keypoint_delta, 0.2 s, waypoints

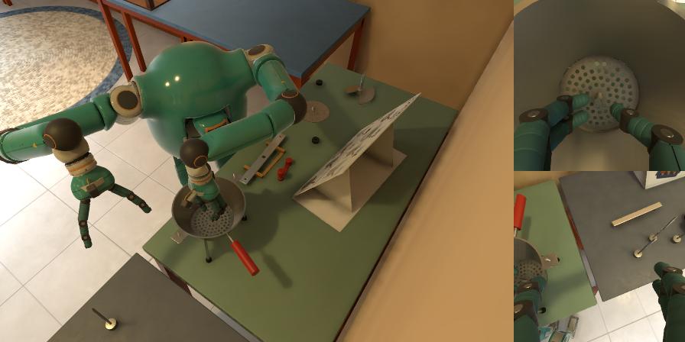R -350 718 421, 30 85 -43, -81 0 -59, 126, tips 0 -75 146, 12 74 147, -12 74 147. L -157 853 540, 2 100 -6, -84 5 54, 25, tips 0 22 146, 12 -20 147, -12 -20 146. Base. Camera 967, -2 78 62, 100 2 0

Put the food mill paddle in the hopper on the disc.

R499501501502498500503499498t500500500i500500500m500500500 L517455515500500485498500499t500500500i500500500m500499500 B500500500
